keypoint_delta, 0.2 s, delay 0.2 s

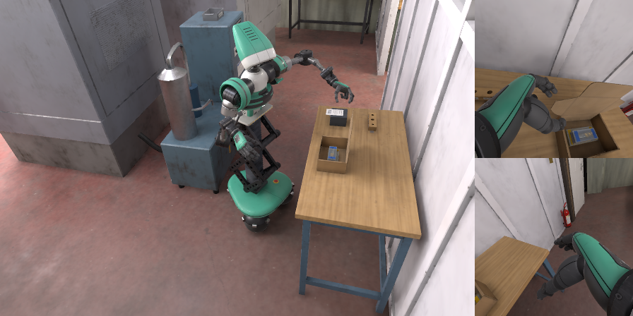R 10 1044 1350, 79 61 -7, -7 -3 -100, 96, tips 15 -12 123, 21 106 124, 4 106 125, -13 107 122, -28 104 102. L 554 1018 1737, -15 58 -80, -98 -1 18, 56, tips 15 -11 124, 23 -82 126, 6 -82 125, -10 -40 66, -21 -39 60. Base. Camera 1302, -6 63 78, 100 9 0

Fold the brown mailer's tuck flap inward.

R500500499 L500500499504500499496500501t500501500i500500500r500500500l500500500 B512397593
